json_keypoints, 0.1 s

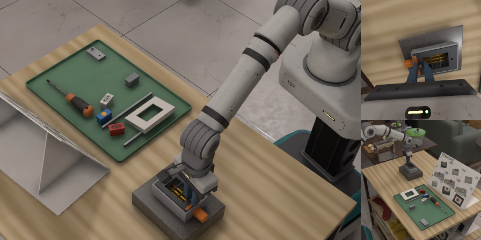R 701 132 105, -1 0 -100, -1 -100 0, 16. Camera 1292 722 1320, -44 -49 -75, -79 61 6
{"arm": {"points": [701.8, 132.2, 224.7, 701.3, 149.5, 104.6, 701.0, 113.8, 104.7]}}

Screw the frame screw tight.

{"arm": {"points": [701.9, 132.1, 224.7, 701.4, 142.4, 104.6, 701.2, 120.7, 104.7]}}
